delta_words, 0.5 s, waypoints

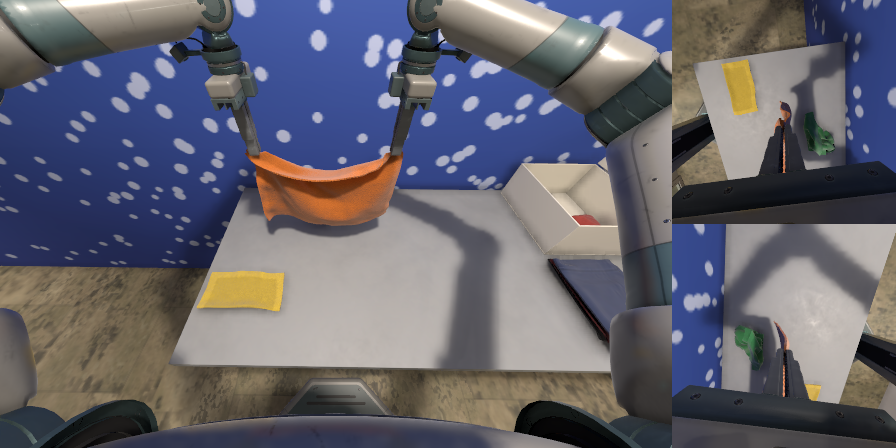R 149 297 506, -3 100 0, 0 0 -100, 4. L -204 298 508, 3 100 0, 0 0 100, 4. Base. Head 0 49. Camera 690, 0 75 66, 100 0 0

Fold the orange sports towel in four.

R right 1 near 1 tipaway 0 close 4 L right 1 up 1 tipaway 0 close 4 B502346501 E500500
